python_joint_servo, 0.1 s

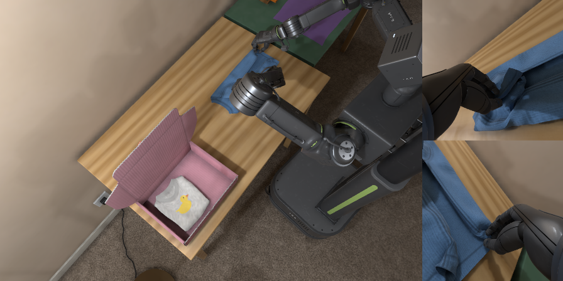R joints 105 31 -126 95 -123 25 -120, 605 -71 20, 12 8 -99, 84 53 15, 5, tips 12 31 104, 18 48 105, 4 48 105, -10 48 102, -23 49 92. L joints 121 23 -139 122 57 -73 134, 503 150 34, 12 7 -99, -87 -48 -14, 8, tips 13 -29 104, 18 -50 105, 4 -50 105, -10 -49 102, -23 -51 92. Torso joints 561. Base. Camera 65 682 1116, 31 -25 -92, -69 -72 -4
right.servo_j([1.834, 0.539, -2.201, 1.657, -2.139, 0.439, -2.102])
right.gripper.move(0.005)
right.move_thumb(0.012, 0.031, 0.104)
right.move_index(0.018, 0.048, 0.105)
right.move_middle(0.004, 0.048, 0.105)
right.move_ring(-0.010, 0.048, 0.102)
right.move_little(-0.023, 0.049, 0.092)
left.servo_j([2.115, 0.397, -2.422, 2.123, 0.992, -1.270, 2.347])
left.gripper.move(0.008)
left.move_thumb(0.013, -0.029, 0.104)
left.move_index(0.018, -0.050, 0.105)
left.move_middle(0.004, -0.050, 0.105)
left.move_ring(-0.010, -0.049, 0.102)
left.move_little(-0.023, -0.051, 0.092)
torso.move(0.561)
base.move(0.000, 0.000, 0.000)

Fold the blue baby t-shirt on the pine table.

right.servo_j([1.874, 0.502, -2.230, 1.629, -1.918, 0.471, -2.266])
right.gripper.move(0.012)
right.move_thumb(0.012, 0.028, 0.104)
right.move_index(0.018, 0.052, 0.105)
right.move_middle(0.004, 0.051, 0.106)
right.move_ring(-0.010, 0.052, 0.102)
right.move_little(-0.023, 0.053, 0.092)
left.servo_j([2.129, 0.432, -2.403, 2.108, 1.072, -1.216, 2.269])
left.gripper.move(0.014)
left.move_thumb(0.013, -0.027, 0.104)
left.move_index(0.018, -0.052, 0.105)
left.move_middle(0.004, -0.052, 0.105)
left.move_ring(-0.010, -0.052, 0.102)
left.move_little(-0.023, -0.054, 0.092)
torso.move(0.560)
